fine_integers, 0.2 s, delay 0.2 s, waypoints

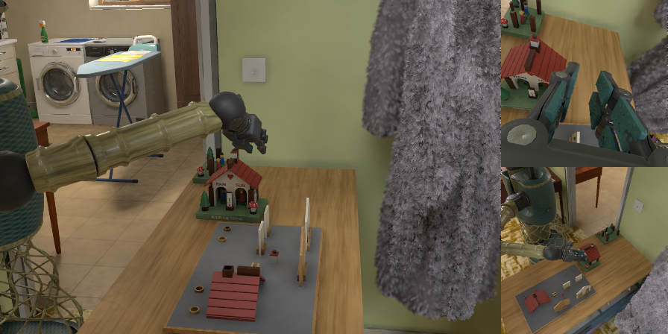R 877 -183 1052, 27 78 -56, 95 -31 3, 26. Camera 900 -1571 1469, -3 94 -33, 100 2 -2
87679,-18262,105204,-19193,-14225,-10420,2570

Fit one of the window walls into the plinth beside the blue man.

89512,-21415,101468,-19000,-15255,-9481,2570
